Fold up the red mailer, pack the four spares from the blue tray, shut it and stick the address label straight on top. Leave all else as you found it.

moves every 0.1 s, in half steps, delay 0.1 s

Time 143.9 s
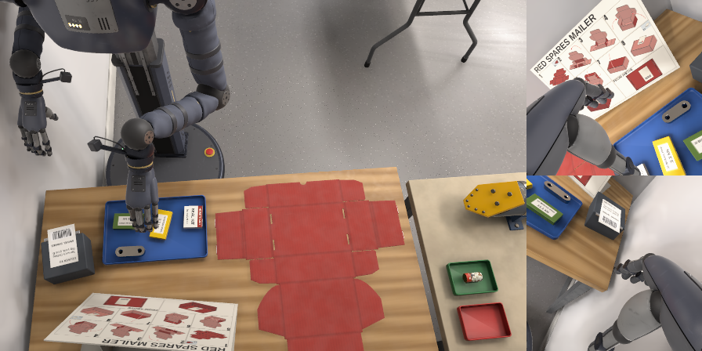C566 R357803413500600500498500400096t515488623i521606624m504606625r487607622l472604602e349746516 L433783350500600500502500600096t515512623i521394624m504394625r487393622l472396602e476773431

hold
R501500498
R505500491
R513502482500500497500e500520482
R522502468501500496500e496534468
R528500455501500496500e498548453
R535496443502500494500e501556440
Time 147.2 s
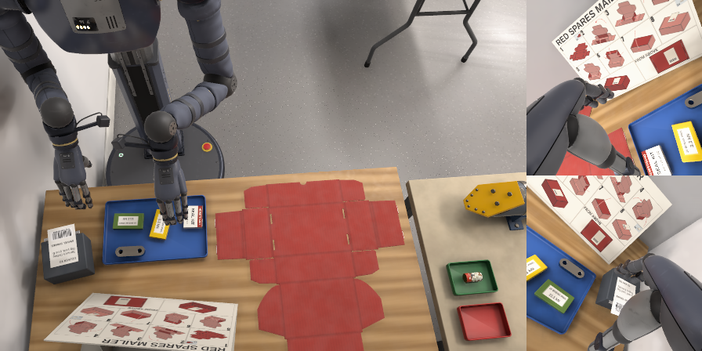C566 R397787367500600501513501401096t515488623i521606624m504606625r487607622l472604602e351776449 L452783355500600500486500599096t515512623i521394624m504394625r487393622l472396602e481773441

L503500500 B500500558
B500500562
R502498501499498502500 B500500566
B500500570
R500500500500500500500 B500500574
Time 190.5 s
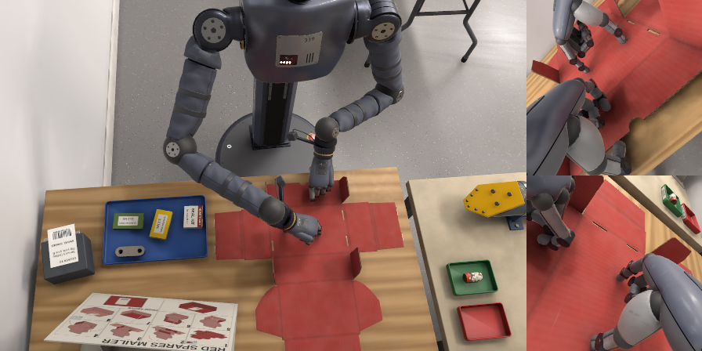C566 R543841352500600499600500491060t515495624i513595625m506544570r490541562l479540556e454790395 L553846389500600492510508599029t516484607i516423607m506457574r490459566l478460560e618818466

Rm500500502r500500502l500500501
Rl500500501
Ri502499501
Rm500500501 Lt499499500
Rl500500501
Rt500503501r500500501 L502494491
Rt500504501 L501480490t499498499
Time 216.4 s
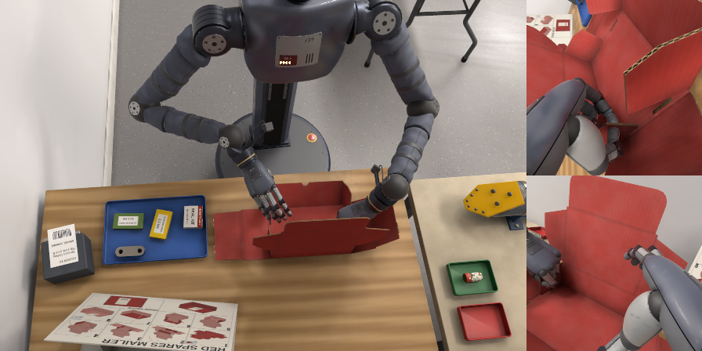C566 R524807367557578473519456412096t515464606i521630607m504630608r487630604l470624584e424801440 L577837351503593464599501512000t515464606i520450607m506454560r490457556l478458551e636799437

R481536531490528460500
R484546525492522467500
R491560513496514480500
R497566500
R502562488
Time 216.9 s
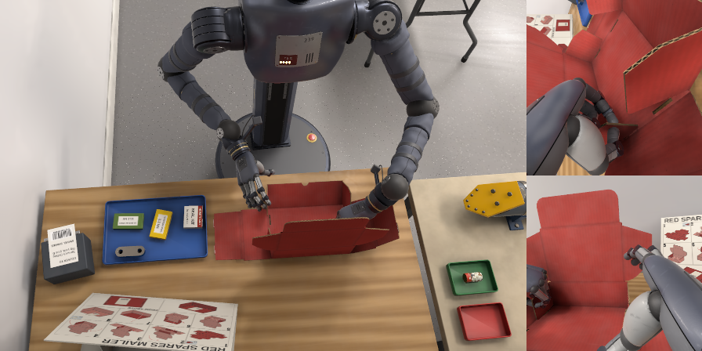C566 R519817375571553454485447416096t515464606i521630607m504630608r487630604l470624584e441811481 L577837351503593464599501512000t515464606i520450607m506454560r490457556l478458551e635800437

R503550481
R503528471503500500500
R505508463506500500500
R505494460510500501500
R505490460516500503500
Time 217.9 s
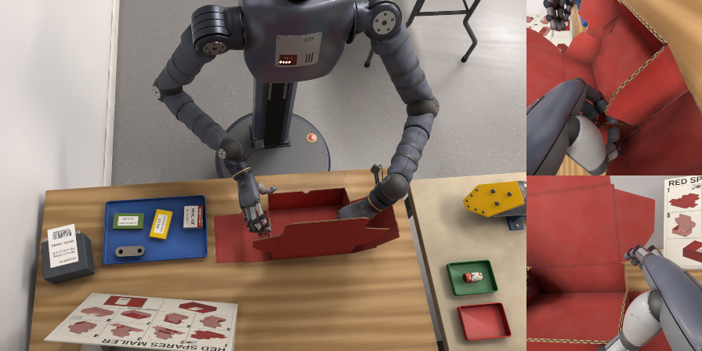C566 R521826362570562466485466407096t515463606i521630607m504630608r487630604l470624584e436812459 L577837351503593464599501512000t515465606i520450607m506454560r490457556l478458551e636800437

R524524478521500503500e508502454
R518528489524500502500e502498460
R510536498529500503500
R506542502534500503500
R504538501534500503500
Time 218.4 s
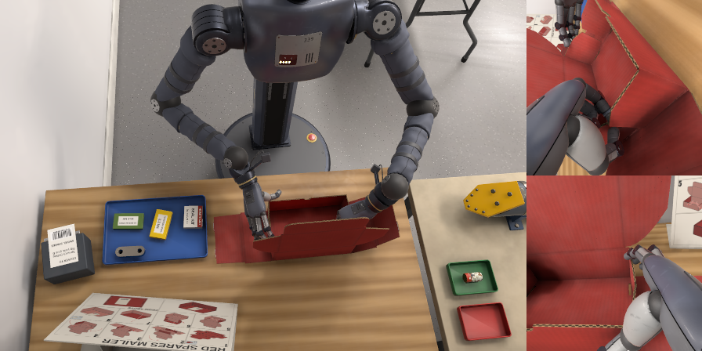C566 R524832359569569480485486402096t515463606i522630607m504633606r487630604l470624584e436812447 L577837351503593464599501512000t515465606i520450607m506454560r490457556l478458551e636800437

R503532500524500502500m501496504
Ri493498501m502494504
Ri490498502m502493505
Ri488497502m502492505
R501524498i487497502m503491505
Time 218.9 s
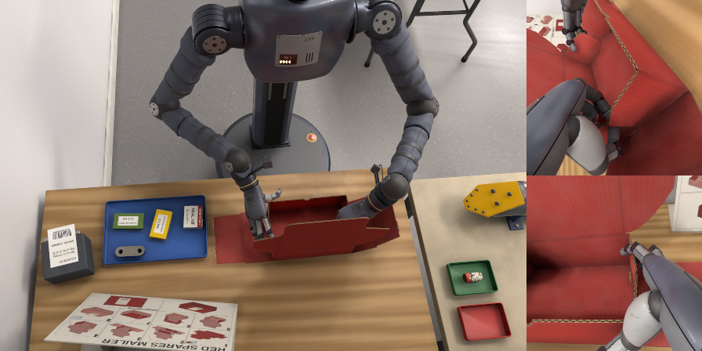C566 R525834360568572487485497401096t515464606i531632606m503634606r487630604l470624584e436811444 L577837352503593464599501512000t515465606i519450607m506454560r490457556l478458551e635800437

Ri485496502
Ri484496502m503490505 Lt503487493i502511492m500501502
Rt501501501i483496502m503489506 L503536505t501496498i501504498m500500501
Ri482496502m504489506 L503532505t500501500i500499500
R501524498514500499500i481495502m505488506 L503526505t500503500i499498500
Ri481495502m505487506 L505520504t501504502i499496501m500500501
Ri480495502m506487507 L506512500t501505501i499494501m500500502
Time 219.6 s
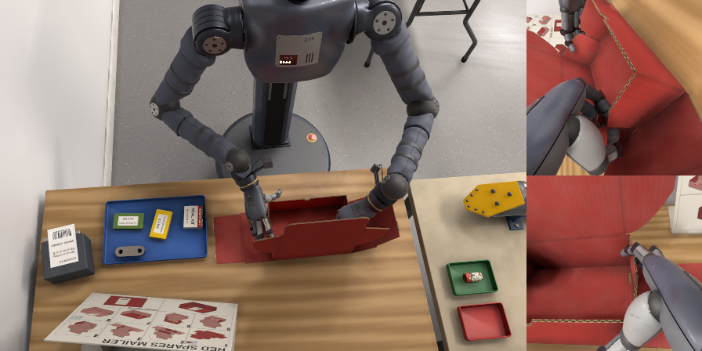C566 R525834360568572487485496401096t515464606i529630607m501634606r487630604l470624584e436811444 L577837352503594465599501511000t515466606i520450607m506454560r490457556l478458551e636800437

Ri479495501m507487506 L506498500t501511500i498484500m500500505r500500503l500501501
R502526501i478495501m507486506 L502468510t501509500i498484500m500502511r500502506l501502505
Ri477496501m508486507 L502438520t501505500m500502511r500501504l500501504
Ri477496501m508486507 L505424522502500504500t501499500m500502509r500502506l501501506
Ri476495500m509485507 L516426519505500507500
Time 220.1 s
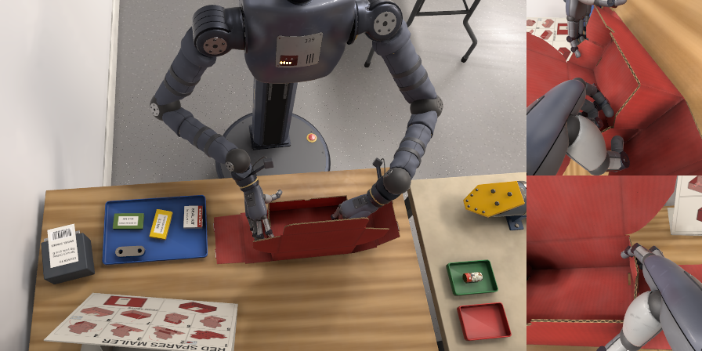C566 R525834359567573486484495401096t515464606i527629607m500633607r487630604l470624584e436811444 L578830356503594466599501511018t516477607i517432608m506456569r490458561l478460554e639798438

Rt501500500i476496499 L536434507511502515500r500502503l501501504
Rt501500500i475497498m510484507 L558442497516504524500m500500501r500500502
Rt500499500m510483508 L573448491518504528500r500500502
Ri476498497m511483508 L580456492517502530500
Rm511482508 L585472493517498530500
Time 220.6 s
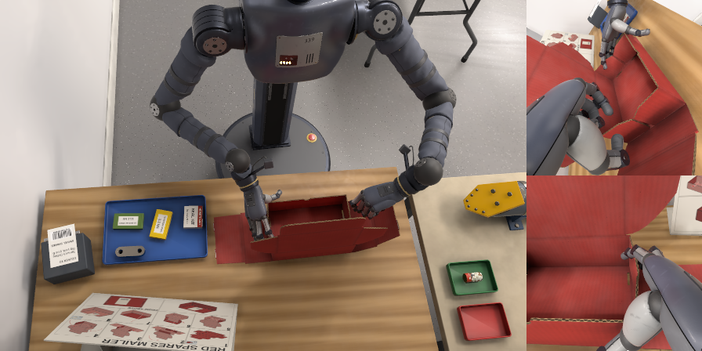C566 R525834359567573486484495401096t515464606i526628609m501633607r487630604l470624584e436811444 L589812359487596476598516510016t517475607i517431608m506456574r490460565l479461559e646791439

Rt499501500i476498496m512482508 L587486493514494530500
Rt498501500i476498496m512481508 L592502494510488532500
Ri476499496m513480508 L595512497510484532500
Rt500500499i476499496 L596516498508482531500
Rt502500499i476499496m514479508 L586516497506484526500
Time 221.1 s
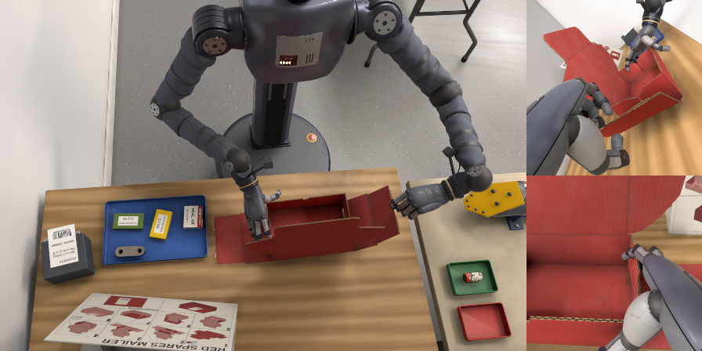C566 R524834359566573485483496402096t513464606i524628608m501633606r487630604l470624584e436811444 L612808359460590484588543520016t517475607i517431608m506456574r490460566l479461559e650789444

Rm514478508 L551512499505490515500
Rm514477509
Rt501501501i475499496m515477509
Ri475500496m515476509
Rt501502502m516475509
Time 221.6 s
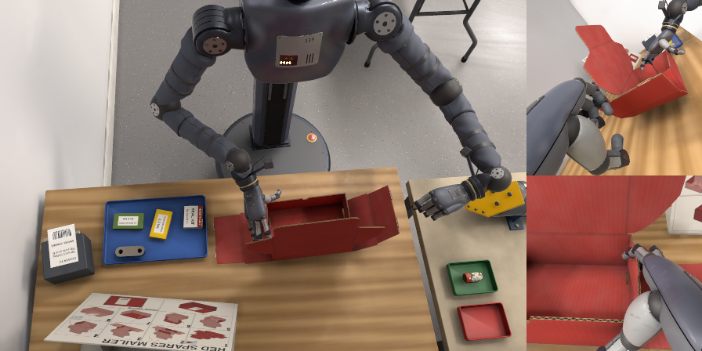C566 R524834359566573485483496402096t515463605i525628608m501633606r487630604l470624584e437811444 L623809359450585483580553529016t517475607i517431608m506456574r490460566l479461559e651789446

L501504496500500500500
Ri475499496m516474510 Lt500501501i500498502m500500501
Rm516473510 Lt501507509i499490511m499499513r500501505l500500502
Lt502519517i501477518m498485536r499497528l502504514
Rm517472510 Lt499531516i503470514m498455548r497469552l499488540
Rm517471510 Lt500528508i504475505m499446536r498438549l494456547
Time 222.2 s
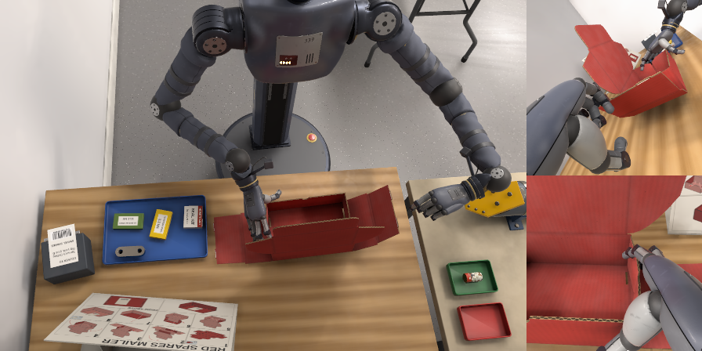C566 R524834359566574485483496402096t515463606i525630608m501633606r487630604l470624584e437811444 L623809359450585482580553529029t518482616i516420620m505456589r490461574l479463563e651789446

Ri475499495 Lt498520500i504487499m500456516r498436527l491434528
Rt500502502m518470510 Lt498509498m500475502r500464505l492445504
Lm500488500r500485498l498472493
Rm518469510 Lm500493500
Lt500499500i500501500m500500499r500498499l501497499
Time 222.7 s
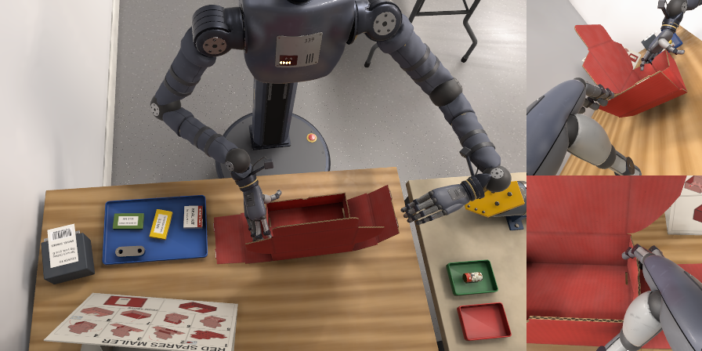C566 R524834359566574485483496402096t515464607i525629608m501633607r487630604l470624584e437811444 L623809359450585483580553529096t515512623i521395624m504397626r488397622l471399604e651789446

Rm518468510 Lt500491501i500509501m500510500r500510500l501505503
Lt500487501i500513501m500512500r500512500l501509505
Rt500501500i475501494m518467509 Lt500485501i500514500m500513500r500512500l500510505
Lt500487500i500511500m500512500r500511500l500510504
Lt500487500i500511500m500512500r500511500l500510502
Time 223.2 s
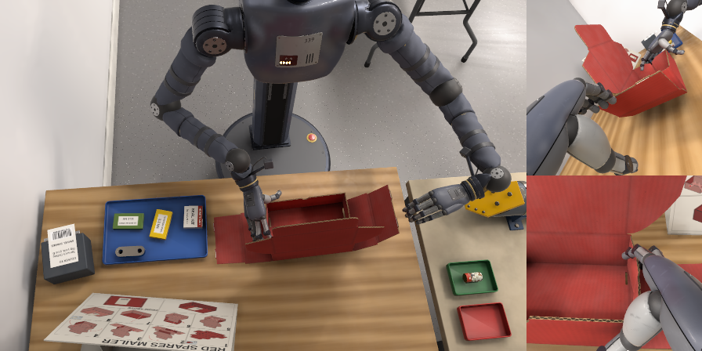C566 R524834359566574485483496402096t515464607i525629608m501633607r487630604l470624584e437811444 L623809359450585483580553529078t515500624i521408625m504406625r487406622l472405607e651789446

Rt500501501 Lt500495500i500503500m500501500l500506501
Lt500484499i500509500m500503500r500506500l500505500
Lt500497500i500502500l500501499
Ri475502493m518466509 Lt500486499i500508500m500506500l499499498
Lt500505500i500499500m500504500l499497498
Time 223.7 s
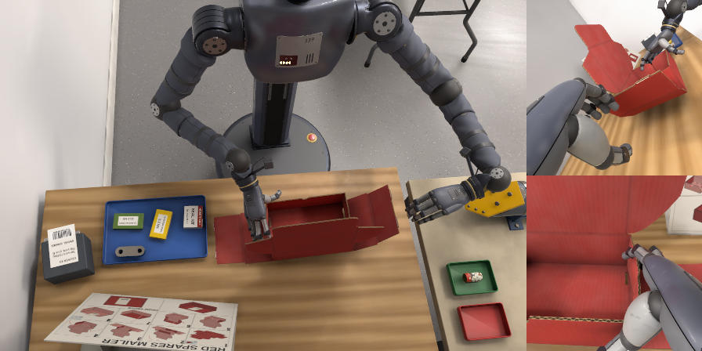C566 R524834359566574485483496402096t515464606i525629608m501633607r487630604l470624584e437811444 L623809359450585483580553529050t515483624i521420625m504415625r487418622l473419611e651789446

Li500499500
hold
L497506495
Ri475503493 L491512492500502503500
L486518488
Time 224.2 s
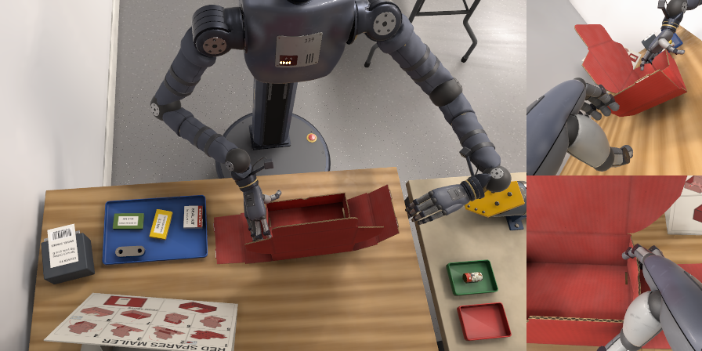C566 R524834359566574485483496402096t515464606i525629608m502633607r487630604l470624584e437811444 L623809359450585482580553529053t515487624i521419625m504419625r488418622l472417609e650789446

L486518488499504502500
L485518490497504503500
L485520490499502504500
L485520490500502503500
Ri475502493 L485518490500502503500
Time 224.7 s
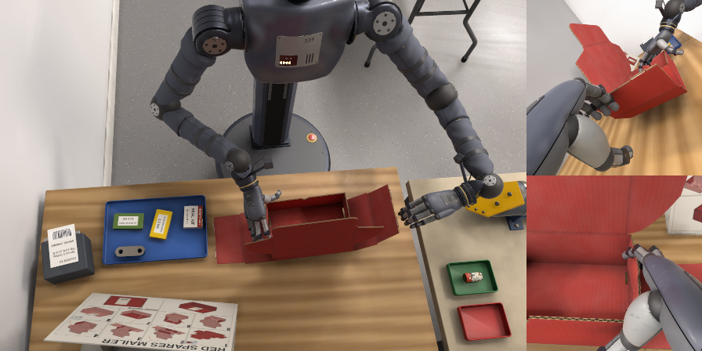C566 R524834359566574485483496402096t515464606i525630607m502633607r487630604l470624584e437811444 L619814357447583483579556526053t515487624i521419625m504419625r488418622l472417609e647792443

L485522490500502503500
L484526491499502504500
Rt500501500 L478532492499504504500
L472540492499504504500
Rt500501500 L465524491499504504500
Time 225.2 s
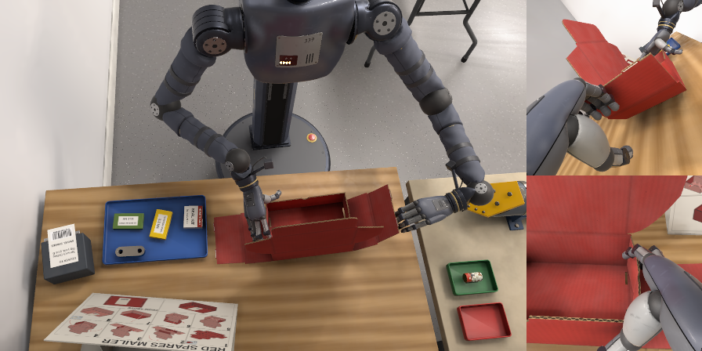C566 R524834359566574485483496402096t515464606i525629607m502633607r487630604l470624584e437811444 L614820356444581484578558523053t515487624i521419625m504419625r488418622l472417609e643795441

Ri475503492 L457498492499506504500
L451478490499508504500
L447472489500510503500
L442474490500510503500
L440478491500508503500
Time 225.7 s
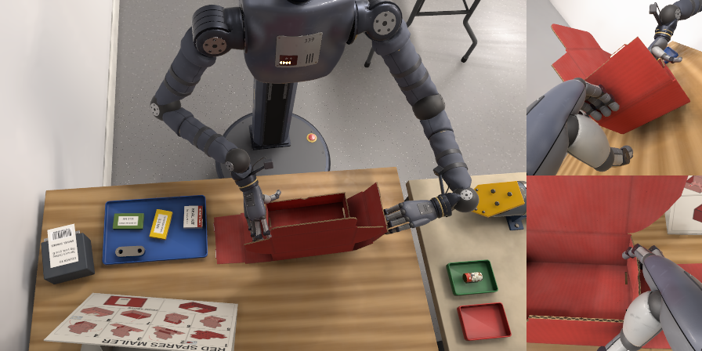C566 R524834359566574485483496402096t515463605i525629607m502633606r487630604l470624584e437811444 L601818354440579487577561517053t515487624i521419625m504419625r488418622l472417609e639797437

Rt501502502 L438484489500508503500e485502484
L437492488500508503500
L438500489500508503500
L440506491500508503500
L447518492501504498500
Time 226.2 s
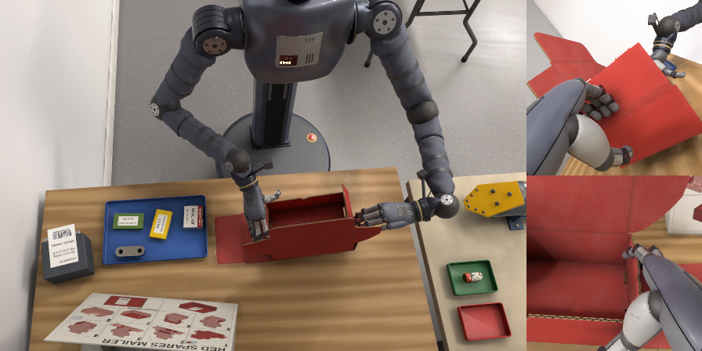C566 R524834359566574485483496402096t515463606i525630607m502633606r487630604l470624584e436811444 L584814352437578491577563511052t515487624i521420625m504420625r488418622l472417609e633798432

Rt501501501 L450534494501502493500i500495500
Ri475503493 L461544496501502490500
L472548499502502488500i500499500m500498501
L480546499503502484500i500501500
Ri475503493 L480540499504502474500t498495500i500501500r500504500l500503500
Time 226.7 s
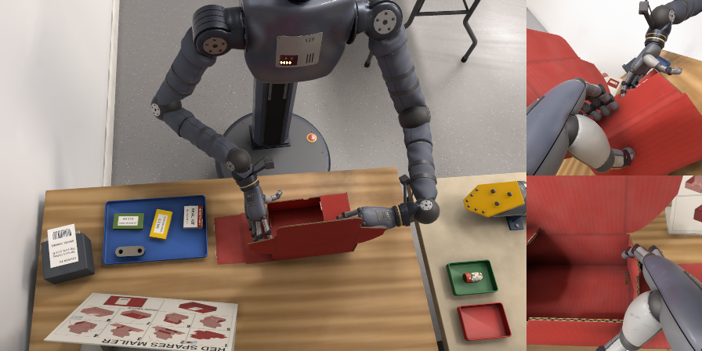C566 R524834359566574485483496402096t516464606i526629608m502633606r487630604l470624584e437812444 L573821352442581493580559509058t517492624i521418625m504419625r488418622l472417609e628800430

L478534495503502466500t498486500i500503500m500501500r500506500l500505500
Rt499501501i472503492 L477532493505500463500t497484500i500503500r500505500
L481526494505500473500t498484500
R503524505 L485518496502500488500
Rt498501500
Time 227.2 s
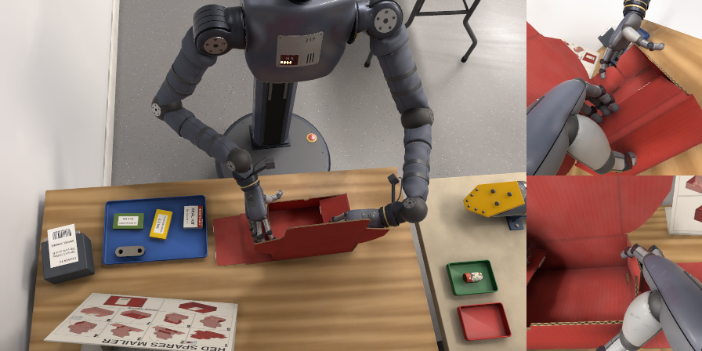C566 R525834359566574485483496402096t516464607i527629608m502634606r487630604l470624584e437812444 L572828352466594497594534510060t516496624i521421625m504419625r488424622l472421609e629798427

L490512497t498485500
Rt498500499i472504491
L494516500501500498500t499484500
L503522505502496488500
L508528509503494484500
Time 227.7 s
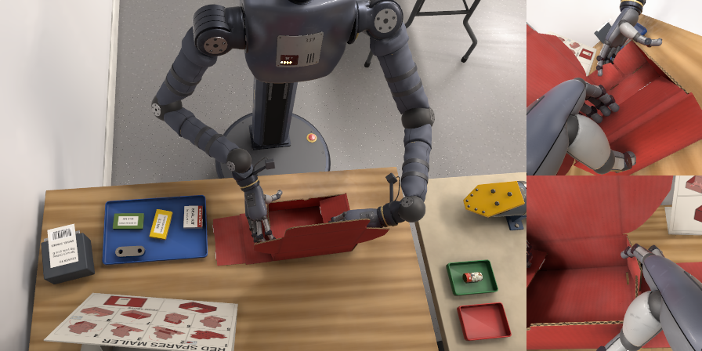C566 R524834359566574485483496402096t515463605i527629608m503634606r487630604l470624584e437812444 L572829352470595497595530511059t516494624i521421625m504419625r488424622l472421609e629798427

Ri472504491 L514528512504494483500t500489500m500501500
L512528508504496477500t501493500i500502500m500502500r500502499
R508522506 L507532504506498468500t501494500i500505500m500504500l500503500
L503528500506498465500t501495500m500504500
L503522497505500470500t500495500i500504500m500504500r500500501l500504500
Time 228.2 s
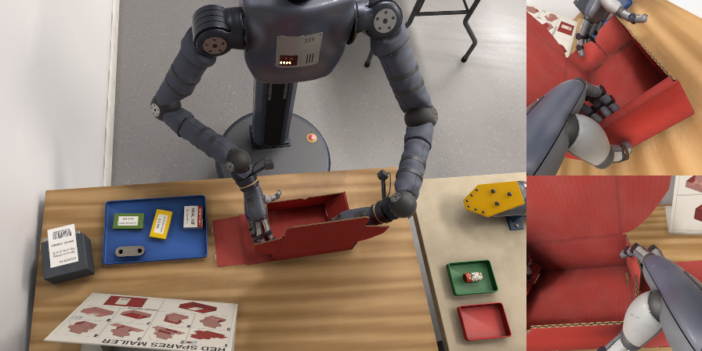C566 R524834359566574486483496402096t514463605i529628608m504634606r487630604l470624584e437811444 L574836354493600499599507515044t516481624i521423625m504422625r487425621l472423609e631796428

Ri471505490 L505514497504500480500t500495500i500504500m500504500l500504500
L507508498t500495499i500504499m500504499l500504500
L507504498501502498500t500496499i500505499m500504499r500501500l500504500
Rt500501501i471506490 L508502499500508500500t500496499m500504499r500502499l500503500
Li500504500m500503500
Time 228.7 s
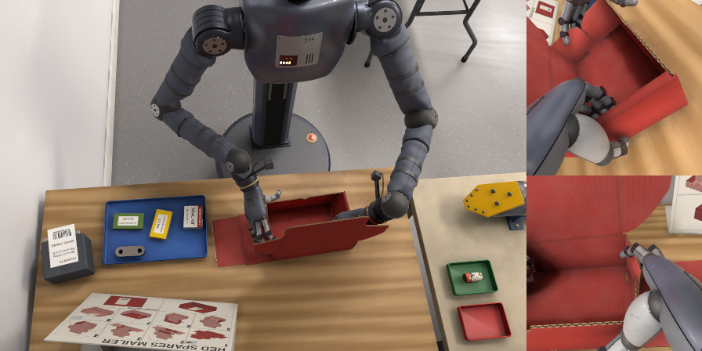C566 R524834359566574486483496401096t514463605i529628608m504634606r487630604l470624584e437811443 L576838355505600501599495514033t516475623i521427625m504427624r487425622l472429609e630795425

R506522505 L501502498t500497500
Ri471506490 Lt500496499i500504500m500502500l501501500
R501502498500500500500 Lt500495499i500505500m500503500l501502500
Lt500493499i500506500m500504500
R504502498 L501502498t500492499i500506499m500504500r500501500l500502500
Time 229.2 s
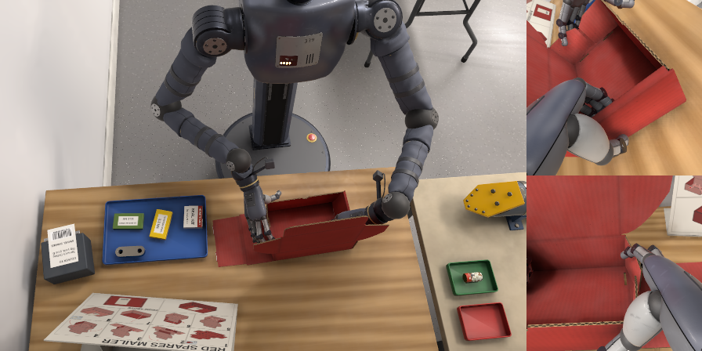C566 R524834359564575484483494402096t515463606i527628609m504632607r487630604l470624584e437812444 L577838355505600501599495512027t516472623i521431625m504430625r488426621l473431609e631794425

Ri472508489 Lt500490498i500506499m500504500l500502500
Rt500501500i472508488 Lt501489497i500507498m500504499l500503500
Lt501488497m500504499r500501500l500503500
Rt501501501i472507488 Lt501486496i500506498r500501500
Rt501501501 Lt501486496i500505499m500503500
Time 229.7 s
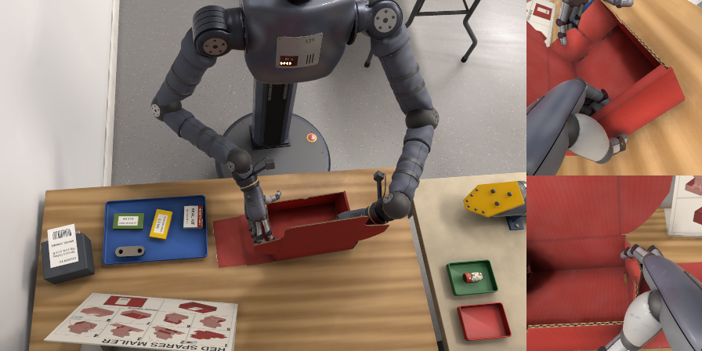C566 R524834359565575485483495402096t514463605i527628609m504632607r487630604l470624584e437812444 L577838355505600501599495513019t516469623i521436624m504435624r488428621l473435609e631794425

R503504503i472508487 Lt501485495i500505499r500502500l500501500
R504512508511496491500 L494500498499502502500t501484495i500506499m500503499l500501500
R508520515519494487500 L493498496499504502500t502483495i500506499m500503499l500502500
R508522515518496489500t501501501i472508487 L494498498500508500500t502482494i500507498m500503499r500502500
L496500499500512500500t502481493m500503499l500502500
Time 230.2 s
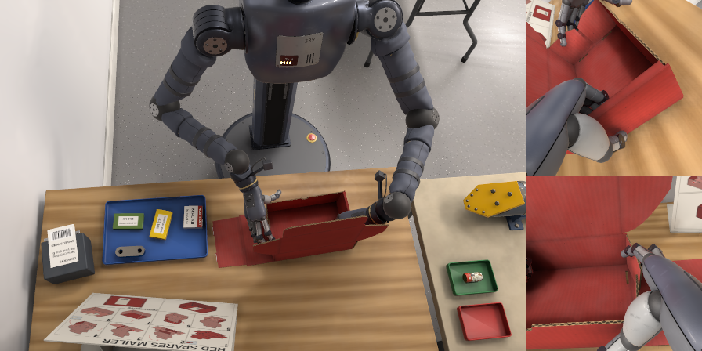C566 R524834359568573488484499401096t515464606i529631607m504635605r487630604l470624584e436811443 L577837355506600501599494511012t516466623i521440624m504439623r488430621l472437609e631794425

R507524511512496495500 L497500500500512503500t501480493i499507498m500503500r500502500l500502500
Ri470505490 L497500500500512503500t501480492i499507498r500502500
Rm514464511 L498498499499508510500t501480492i499507498m500503499r500502500l500502500
L500496497500504521500t501480492i500509497m500503499r500502500l500502500
Ri470504491 L500496497499502528500t501479492i500510497m500503499r500503500
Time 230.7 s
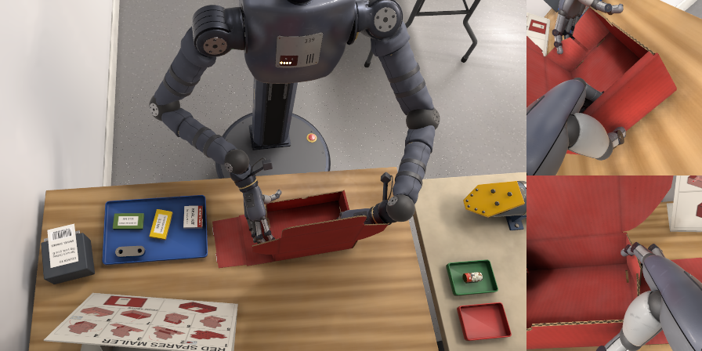C566 R524834359568573488484498401096t515464606i530631606m505635605r487630604l470624584e436811444 L579837355501600500600499502004t517461622i520441624m504442623r488433621l472439609e631793424

L500496497499500528500t501479491i500512496m500504499l500502500
Ri470503492 L500496497499500528500t501478490i499514495m500506498r500503500l500502500
L500496497499500528500t501478489i499516494m500507497r500503499
Rt500500499 L500496497499500528500t501478490
Ri470502492m513464511 L503492497499500528500t501476489i500514495r500502500l501502499
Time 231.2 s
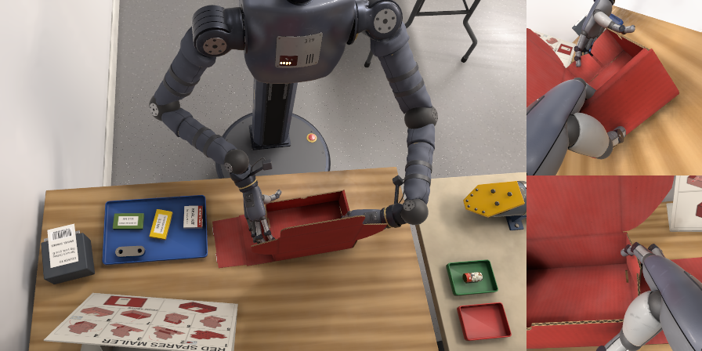C566 R524834359568573487484498401096t516464606i530631606m505635605r487630604l470624584e436811444 L578836355477597500597523502004t517462622i520442624m504444623r488437621l472442609e631796427

Ri470502493 L504494498500500521500i500511496m501503499
Rt499500500
Ri470502493 Lt501471487i499509497m500501500r500502500l500499500
hold
Ri470502494m512465511
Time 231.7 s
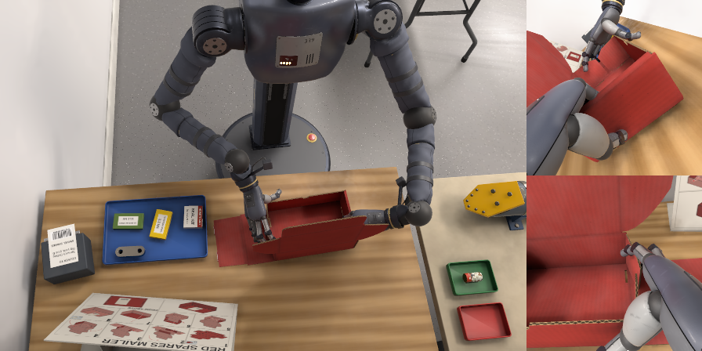C566 R524834360568573488484498401096t515463605i530630606m506635605r487630604l470624584e436811444 L579835355470595500595530502006t517466624i520444624m504445623r488439621l473443609e631797428

Lr500502500
Rm511465511 Lt501472488i500508497m500501499
L498504499499502502500t500476490i501506498m501500500l499499500
R504518508i470501494 L496512499499502492500t500478492i501505499m500499500r500501500
R499504510 L493520499500500487500t499480492i500504499l500500501
R494484510i470501494m511465511 L490524499500500484500t499483494l501500500
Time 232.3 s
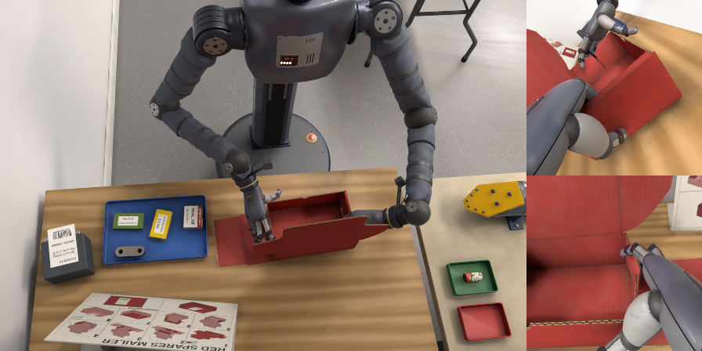C566 R524834360568573488484498401096t515463605i530630607m505635605r487630604l470624584e436811444 L579836355476597499597524502005t517463623i521443624m504444624r488442621l472441609e631796428

R481464510 L492516501499502489500t498485494m500502499l501501500
R475448511504494495500 Lt499487495i500506498l500501500
R494442516492488504500m516469508 L499504502
R521444518481482513500i478510487m516471507 Lt499488496
R547448522469476521500i478513485m518472507
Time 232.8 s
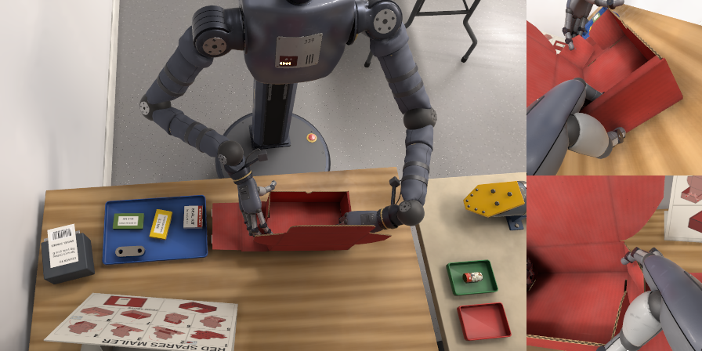C566 R521823363565575490489497401096t515463605i520622612m497628609r486630605l470624584e430806441 L578838355482598499598518501005t515462623i521442624m504442624r488441621l472442610e631796427

R570452528462470526500i480514484e530508462 Lt500487495i500503499l500502500
R582452533460466529500i481514484m523472508r503501500 Li500501500
R588456535460464529500t500501501i482513484r503500500 L493502502500500500500i500499500m500500501
R588460535461462530500i483509487m527473509 Lt500481493i500498501m500499501
R575458527461468530500i500496503m505506499r502500500 Lt501485495i500503499m500503499l500501500
